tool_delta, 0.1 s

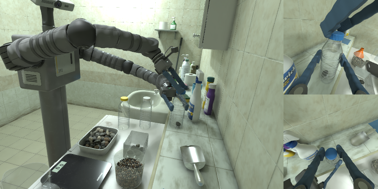R 201 228 789, 64 69 -33, -46 1 -89, 41. L 198 321 790, 22 22 -95, -97 0 -23, 61. Camera 430, 2 32 95, 100 -6 0

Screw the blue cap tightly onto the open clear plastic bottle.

R499501502496501503491 L499499499502500500496
